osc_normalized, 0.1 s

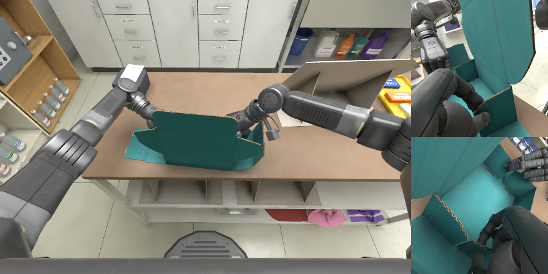R 445 -100 880, 5 -8 -99, -1 100 -9, 2, tips 18 33 106, 19 56 107, 7 45 63, -10 43 56, -22 42 51. L 431 133 894, -52 -27 -81, 20 88 -42, 0, tips 17 -42 123, 19 -55 125, 7 -52 123, -10 -43 56, -22 -42 51. Base. Head 0 55. Camera 64 -1 1454, 57 0 -82, 0 -100 0

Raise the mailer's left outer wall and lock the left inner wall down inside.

[0.002, -0.002, 0.000, 0.000, 0.000, 0.000, 0.90, 0.000, -0.008, 0.000, -0.003, 0.018, 0.000, 0.000, 0.000, 0.016, 0.000, -0.004, 0.013, 0.003, -0.014, 0.012, 0.000, 0.000, 0.000, 0.000, 0.000, 0.000, 1.00, 0.000, 0.000, 0.000, 0.000, 0.000, 0.000, 0.000, 0.000, 0.000, 0.000, 0.000, 0.000, 0.000, 0.000, 0.000, 0.000, 0.000, 0.000, 0.000, 0.000]
